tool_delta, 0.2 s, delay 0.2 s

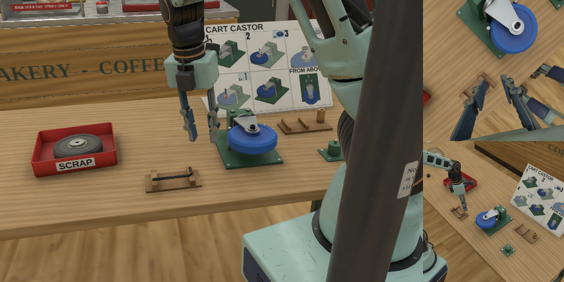R -25 385 764, 12 99 10, 95 -8 -32, 38. Base. Camera 509, -1 47 88, 100 1 0

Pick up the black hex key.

R465472513494528397501 B500500500
